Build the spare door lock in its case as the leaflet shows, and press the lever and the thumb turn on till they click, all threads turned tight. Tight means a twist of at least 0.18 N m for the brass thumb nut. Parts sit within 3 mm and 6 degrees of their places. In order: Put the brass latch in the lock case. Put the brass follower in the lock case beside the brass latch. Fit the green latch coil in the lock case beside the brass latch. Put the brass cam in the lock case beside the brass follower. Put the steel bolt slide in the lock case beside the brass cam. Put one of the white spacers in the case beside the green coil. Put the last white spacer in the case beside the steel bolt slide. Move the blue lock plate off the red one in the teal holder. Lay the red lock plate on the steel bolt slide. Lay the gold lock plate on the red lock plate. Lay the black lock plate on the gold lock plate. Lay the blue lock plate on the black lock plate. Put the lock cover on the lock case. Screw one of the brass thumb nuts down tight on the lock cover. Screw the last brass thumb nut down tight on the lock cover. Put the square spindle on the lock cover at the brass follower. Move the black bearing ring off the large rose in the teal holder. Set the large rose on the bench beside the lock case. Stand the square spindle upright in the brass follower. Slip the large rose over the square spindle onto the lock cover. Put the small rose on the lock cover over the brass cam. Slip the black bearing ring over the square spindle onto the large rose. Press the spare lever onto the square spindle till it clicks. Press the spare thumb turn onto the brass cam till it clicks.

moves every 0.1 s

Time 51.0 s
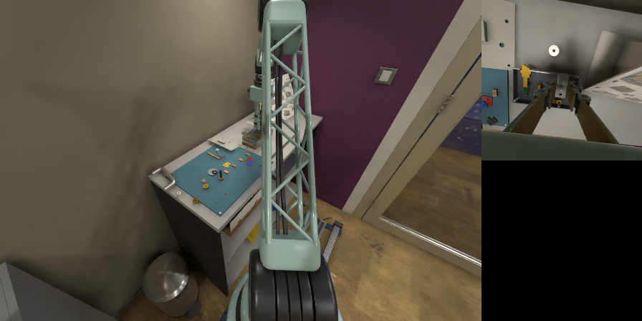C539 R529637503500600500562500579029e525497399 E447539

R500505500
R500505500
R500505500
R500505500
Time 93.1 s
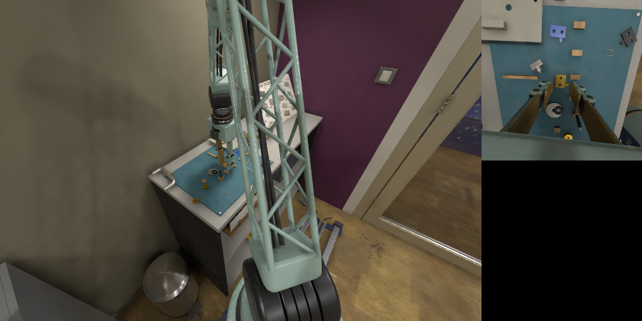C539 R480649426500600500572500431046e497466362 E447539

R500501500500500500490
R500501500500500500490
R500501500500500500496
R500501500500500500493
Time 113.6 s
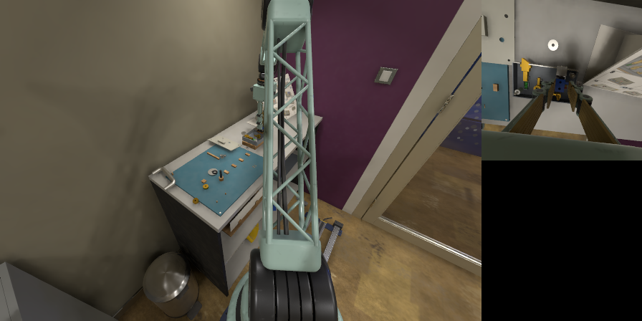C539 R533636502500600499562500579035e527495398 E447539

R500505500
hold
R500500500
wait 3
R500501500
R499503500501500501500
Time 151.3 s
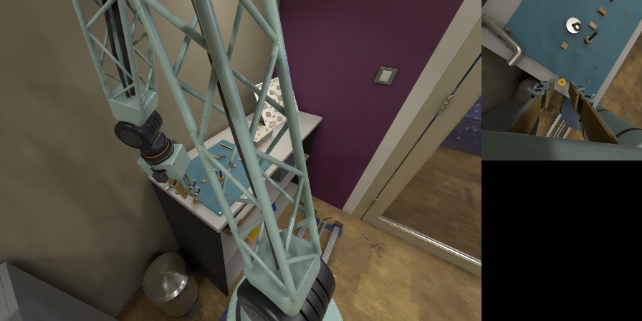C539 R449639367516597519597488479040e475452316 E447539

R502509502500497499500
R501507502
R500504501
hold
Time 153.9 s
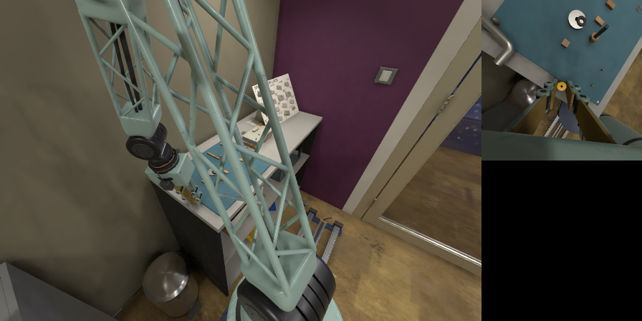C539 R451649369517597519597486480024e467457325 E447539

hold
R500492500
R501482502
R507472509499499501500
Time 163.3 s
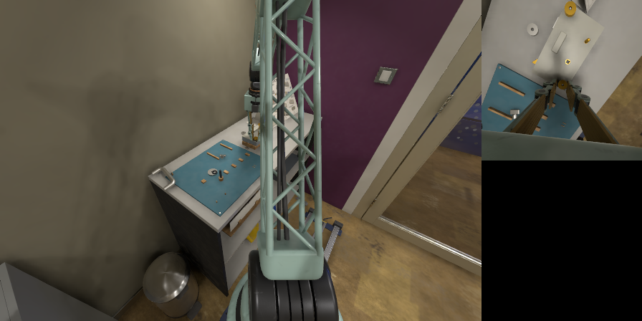C539 R521636467501600501596500473027e520476378 E447539

R500499484
R506499502
R510501520
R510501530
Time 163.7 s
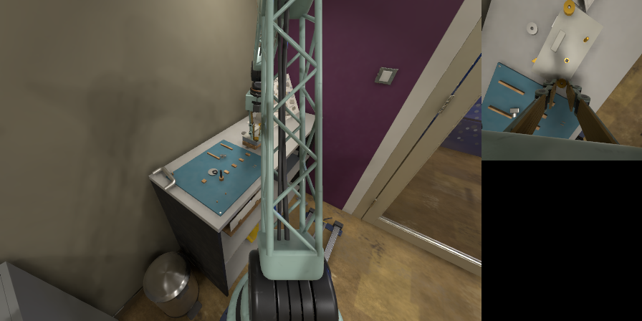C539 R523636470500600500596500473027e521476377 E447539

R507501528
R500501516
R493500496
R489500480
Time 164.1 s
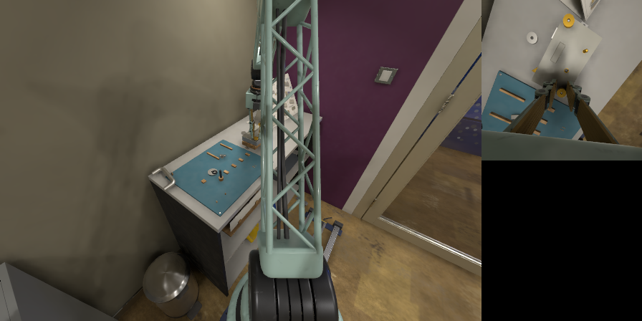C539 R522636473500600499596500473027e521479382 E447539

R491499471
R493499471
R500499484
R507499502
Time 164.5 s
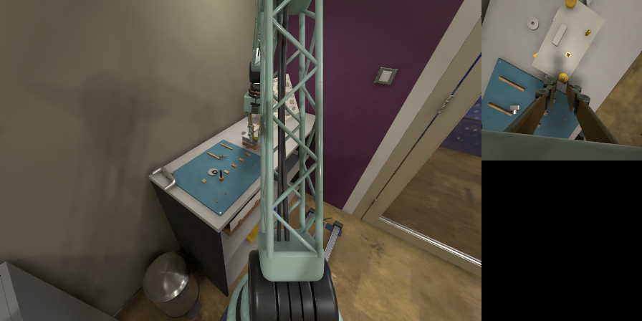C539 R521636465500600501596500473027e520474375 E447539

R510501521
R510501530
R507501528
R501501516
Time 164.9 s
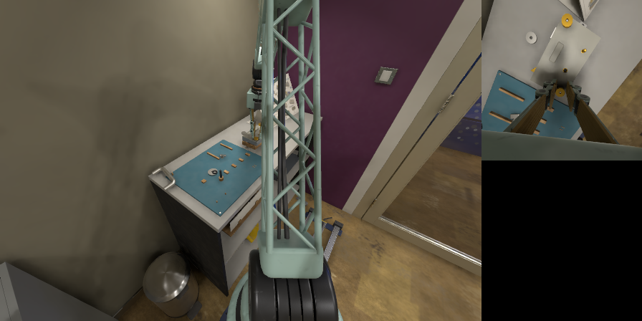C539 R524636475499600499596500473027e522479381 E447539

R493500497
R489500480
R491499470
R493499471
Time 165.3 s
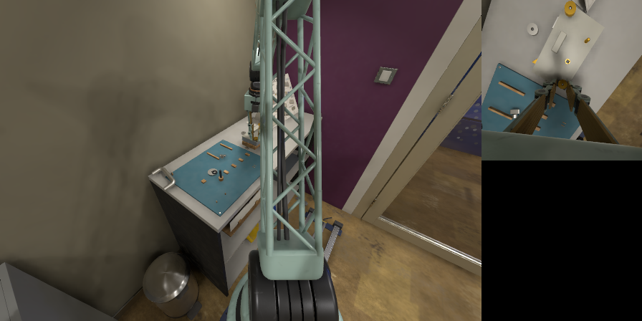C539 R521636467500600500596500473027e520476378 E447539

R500499485
R507499503
R511501520
R510501529
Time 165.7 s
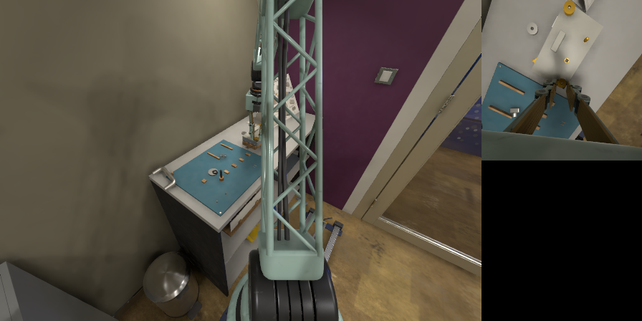C539 R523636470500600500596500473027e521476377 E447539

R507501528
R501501516
R493501497
R489500480
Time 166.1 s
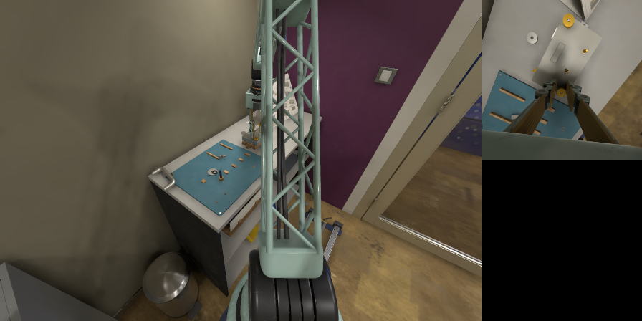C539 R522636474500600499596500473027e521479381 E447539

R491499471
R493499471
R500499485
R507499502
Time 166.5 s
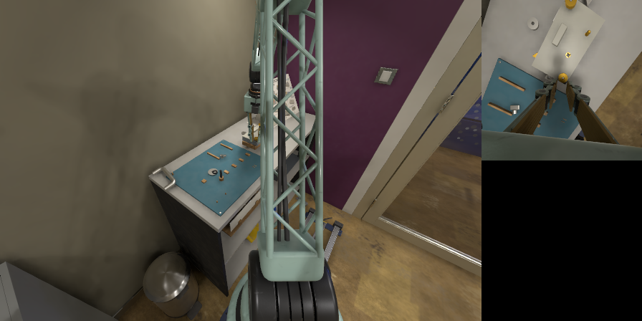C539 R521636465500600501596500473027e520474375 E447539

R510501520
R510501530
R507501529
R501501517
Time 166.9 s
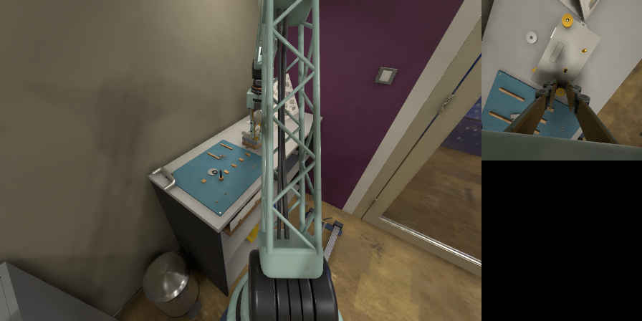C539 R523636474500600499596500473027e522479381 E447539

R494501497
R489500480
R490499470
R492499469
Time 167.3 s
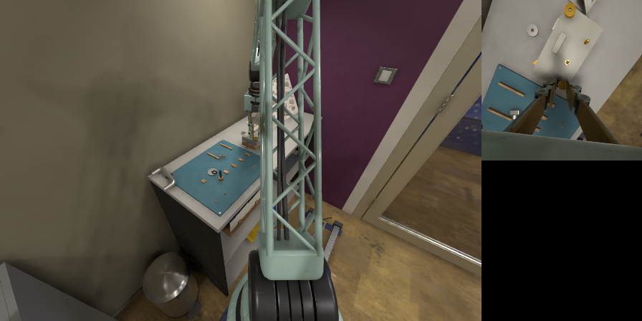C539 R521636469501600501596499473028e520476377 E447539

R499500483
R506500499
R507501505
hold
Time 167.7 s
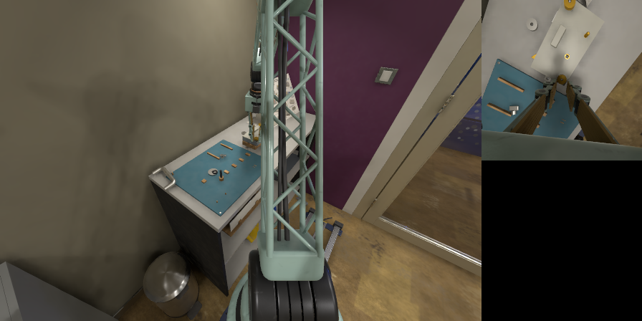C539 R522636465500600500596500473027e521474376 E447539

hold
R506500516
R509500530
R508501532
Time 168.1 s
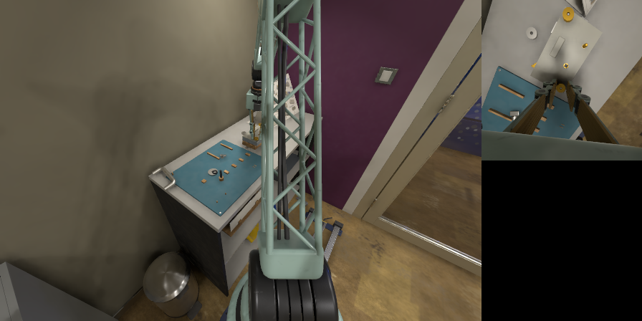C539 R523636473500600499596500473027e521477379 E447539

R501500517
R494500497
R490500482
R495499484
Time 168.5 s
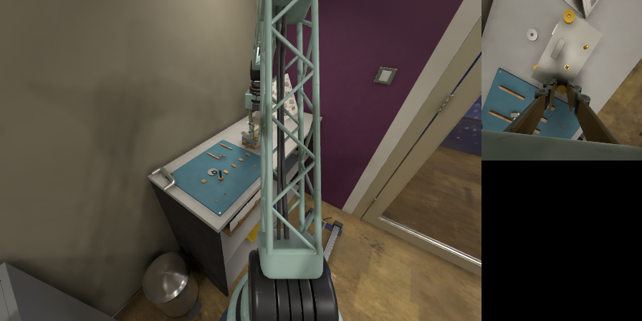C539 R522636472500600500596500473028e520478380 E447539

R500499491
hold
hold
hold
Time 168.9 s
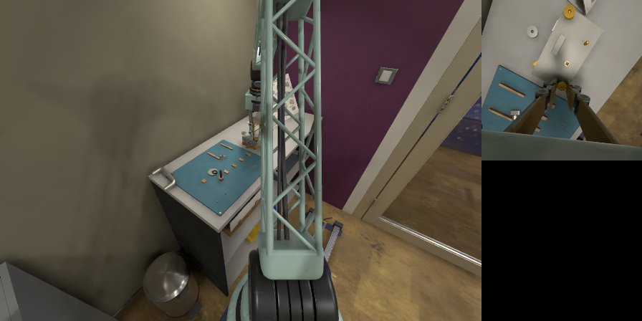C539 R522636470500600500596500473027e520477378 E447539

hold
R500500500500500500491
R500500500500502500500
R500500500500511500500
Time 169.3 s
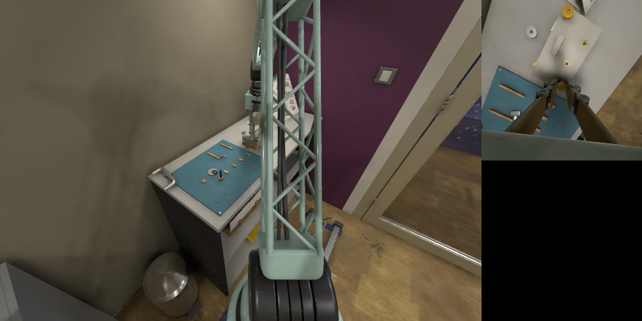C539 R522636470500600500596500472025e521477378 E447539

R500500500500521500500
R500500500500526500500
R500500500500527500500
R500500500500527500490
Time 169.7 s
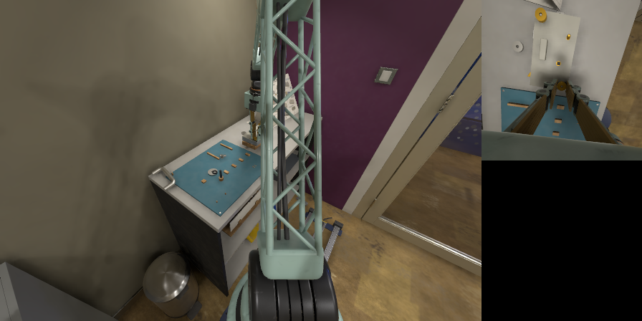C539 R522636470500600500577500436024e521477378 E447539

R500500500500524500500
R500500500500515500500
hold
hold
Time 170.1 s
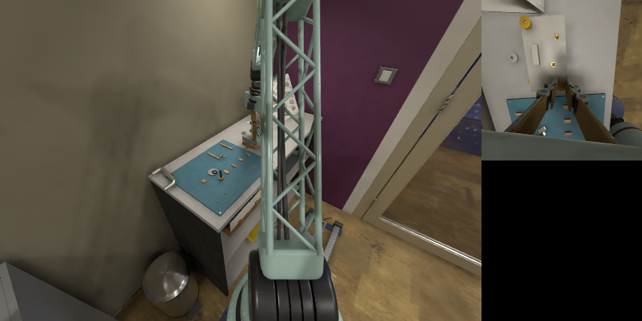C539 R522636470500600500565500424023e520477379 E447539

hold
hold
R500500500500508501500
R500500500500515501500
R500500500500518500500
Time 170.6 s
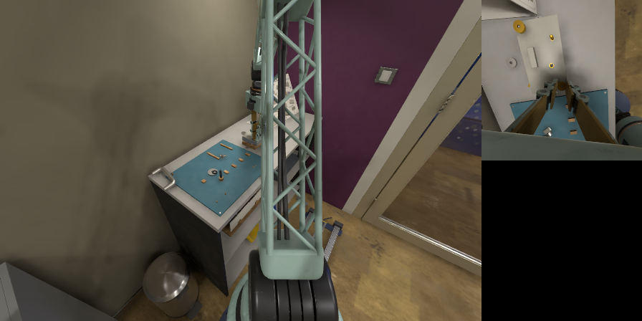C539 R522636470499600500554500416023e521477379 E447539

R500500500500518499500
R500500500500512500500
hold
hold
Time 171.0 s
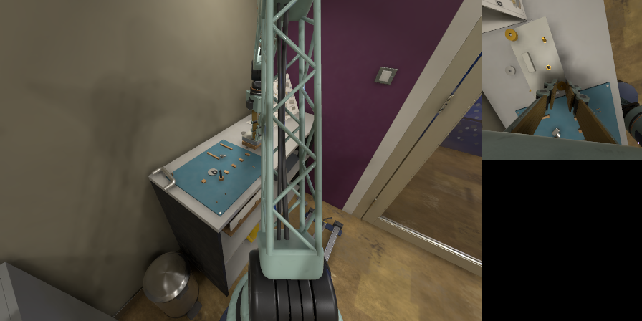C539 R522636470499600500543500410024e521477379 E447539

hold
hold
R500500500500500500536
R500499500
R500492500
